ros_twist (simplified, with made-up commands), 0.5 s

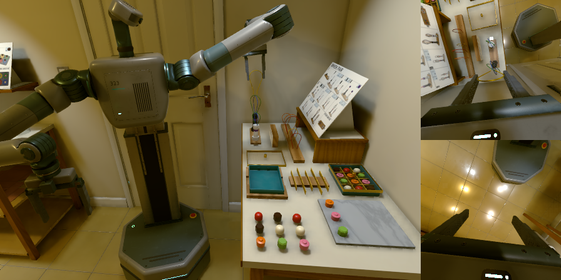R 465 -236 78, 0 0 -100, 0 100 0, 128. L -116 640 341, 10 6 -99, -31 -95 -9, 73. Base. Camera 1152 160 635, -88 14 -45, 18 98 -6

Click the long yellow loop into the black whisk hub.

right_twist: {linear: {x: 0.000, y: 0.000, z: 0.000}, angular: {x: 0.00, y: 0.00, z: 0.00}}
right_gripper: {position: 0.128}
left_twist: {linear: {x: -0.009, y: 0.006, z: -0.181}, angular: {x: -0.02, y: -0.09, z: -0.02}}
left_gripper: {position: 0.063}
cmd_vel: {linear: {x: 0.000, y: 0.000}, angular: {z: 0.000}}
